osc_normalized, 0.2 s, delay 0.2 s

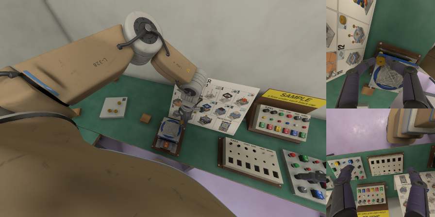R 271 -365 312, 0 0 -100, 0 100 0, 126, tips 0 -74 146, 0 74 147. L 389 73 99, 0 0 -100, -87 -50 -1, 20, tips 0 18 146, 0 -18 146. Base. Head 28 55. Camera 80 32 650, 50 27 -82, 47 -88 0

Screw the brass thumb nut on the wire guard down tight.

[0.000, 0.000, 0.000, 0.000, 0.000, 0.000, -1.00, 0.000, 0.000, 0.000, 0.000, 0.000, 0.000, 0.000, 0.000, 0.000, 0.000, 0.000, 0.000, 0.48, 0.000, 0.019, -0.006, 0.000, -0.013, 0.000, 0.000, 0.000, 0.000, 0.000, 0.000]
